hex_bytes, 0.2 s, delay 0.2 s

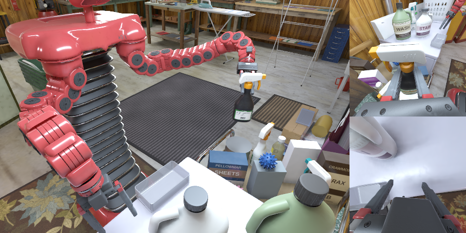R -150 561 329, 33 94 -8, -85 26 -46, 80. L 301 431 815, -12 51 -85, -99 0 14, 28. Camera 1542, 0 56 83, 100 0 0

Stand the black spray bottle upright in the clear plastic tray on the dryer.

8018107FC8008008020009309129DF8787F67C2C67
